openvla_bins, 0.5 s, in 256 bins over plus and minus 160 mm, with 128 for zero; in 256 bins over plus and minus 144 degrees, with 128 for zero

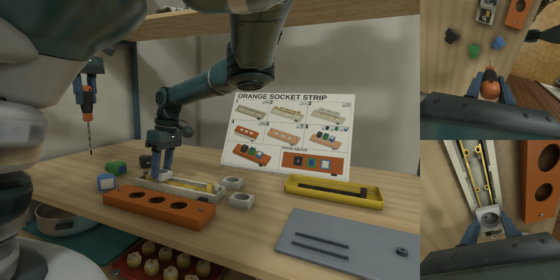R -141 90 731, -15 98 17, -43 9 -90, 45. L -353 -115 722, 1 98 20, -40 18 -90, 33. Base. Camera 281, 1 -98 -20

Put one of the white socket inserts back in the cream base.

129 132 130 131 129 127 81 128 128 128 128 128 128 0 128 128 128
